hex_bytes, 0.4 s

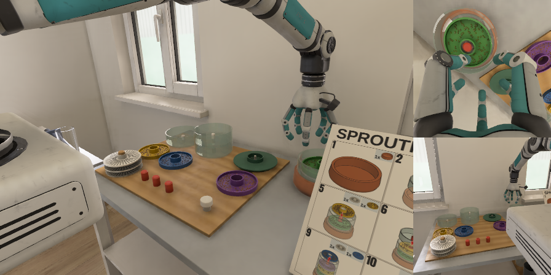R 283 281 691, 0 100 1, -72 -1 70, 77, tips 0 -47 147, 44 -14 147, 27 38 147, -27 37 146, -44 -14 147. Base. Camera 434, -2 36 93, 100 6 0

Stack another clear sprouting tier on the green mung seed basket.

870C9F7588198009484C180074D8008AD7D58018688948017988958027597C7802800800800
